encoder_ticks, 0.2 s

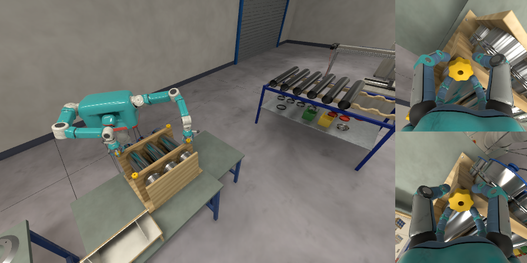R joints 95 15 -86 89 94 -77 -20, 372 51 506, -1 -1 -100, -36 93 -1, 56, tips 0 -35 123, 34 0 123, 0 34 123, -35 0 123. L joints 48 98 -67 83 -75 71 20, 371 632 507, 0 0 -100, 91 42 0, 56, tips 0 35 123, 35 0 123, 0 -34 123, -35 0 123. Torso joints 584. Base. Camera 1409 535 1464, -76 13 -64, 21 98 -4
3125,2217,1068,3058,3121,1171,1824,56,0,-35,123,34,0,123,0,34,123,-35,0,123,2594,3166,1284,2995,1189,2856,2276,56,0,35,123,35,0,123,0,-34,123,-35,0,123,584,0,0,2048

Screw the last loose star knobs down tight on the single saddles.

3115,2217,1079,3062,3107,1158,1521,56,0,-35,123,34,0,123,0,34,123,-35,0,123,2596,3166,1283,2994,1190,2856,2588,56,0,35,123,34,0,123,0,-34,123,-35,0,123,583,0,0,2048
